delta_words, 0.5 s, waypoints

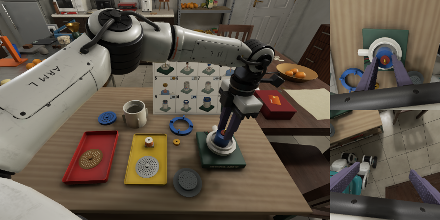R 391 107 -24, 0 100 0, 89 0 -45, 128. L 204 394 345, 0 100 0, 17 0 -99, 35. Base. Head 27 41. Camera 510, 0 66 76, 100 0 0

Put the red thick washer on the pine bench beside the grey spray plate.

L right 0 close 35 B500500500
